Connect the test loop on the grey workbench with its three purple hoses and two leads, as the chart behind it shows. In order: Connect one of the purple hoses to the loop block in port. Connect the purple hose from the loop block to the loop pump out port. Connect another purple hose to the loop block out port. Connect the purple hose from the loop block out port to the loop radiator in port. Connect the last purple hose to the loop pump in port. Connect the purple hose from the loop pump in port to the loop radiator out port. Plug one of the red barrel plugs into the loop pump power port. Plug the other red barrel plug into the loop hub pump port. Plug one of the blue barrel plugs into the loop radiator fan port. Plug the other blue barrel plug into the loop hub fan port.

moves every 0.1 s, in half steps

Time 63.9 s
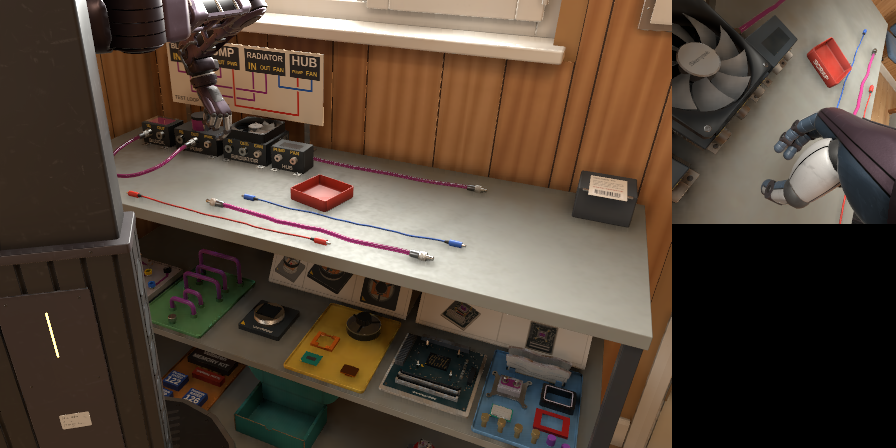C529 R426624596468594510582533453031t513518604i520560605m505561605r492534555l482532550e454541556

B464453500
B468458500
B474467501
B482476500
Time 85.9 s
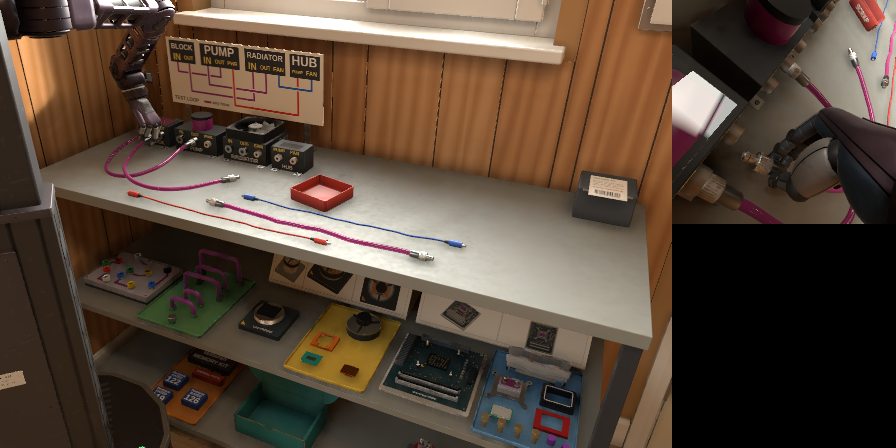C529 R372640621468594513582534454007t510527604i521545606m506548606r492535547l482535543e396548585

R502500500496510501500
R502500500496512501500
R500498500496512501500
R502496500494514503500
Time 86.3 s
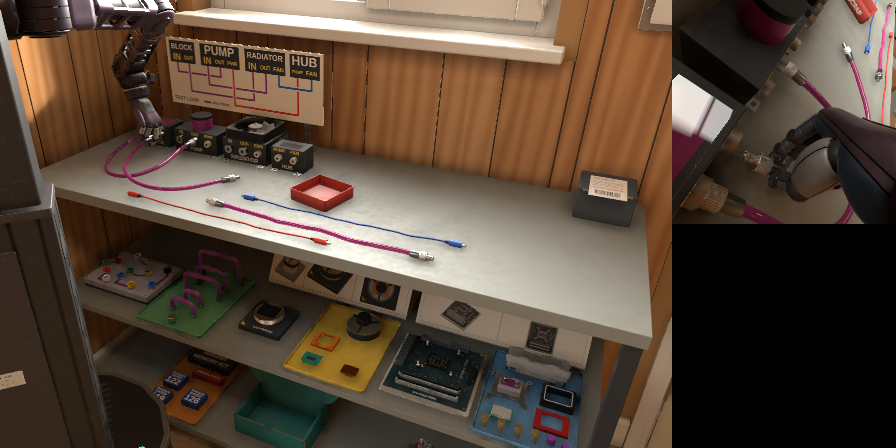C529 R372640621469594513578533447007t510527604i521545606m506548606r492535547l482535543e396549585

R502498500494514503500
R504498499494514503500
R502498500496510501500
hold
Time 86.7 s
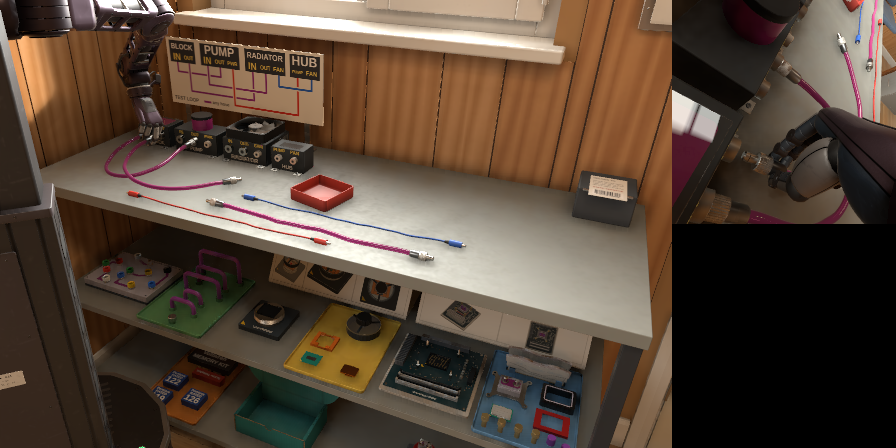C529 R373640622468594512572533439007t510527604i521545606m506548606r492535547l482535543e396550584

R498500498500502500500
hold
R500498498
hold
R502498502
